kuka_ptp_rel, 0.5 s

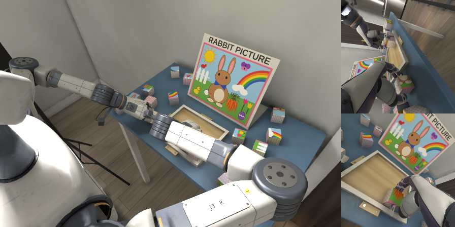R joints 87 29 -99 124 45 -88 99, 469 -44 908, 0 -1 -100, 100 -1 0, 40, tips 15 19 124, 24 74 125, 7 74 125, -10 43 56, -22 41 51. L joints 79 71 -101 133 40 -34 -8, 468 181 896, 58 10 -81, -17 98 0, 54, tips 15 -12 124, 24 -81 125, 6 -81 125, -10 -40 66, -21 -39 59. Torso joints 667. Base. Camera 127 -376 1588, 44 52 -73, 69 -72 -10

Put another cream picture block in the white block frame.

R: PTP_REL {A1 -0.64, A2 0.59, A3 -0.54, A4 0.78, A5 -1.04, A6 0.05, A7 0.47}
R: GRIP(25.1)
L: PTP_REL {A1 -1.99, A2 -0.81, A3 -0.04, A4 -1.38, A5 -2.57, A6 1.00, A7 1.05}
L: GRIP(54.6)
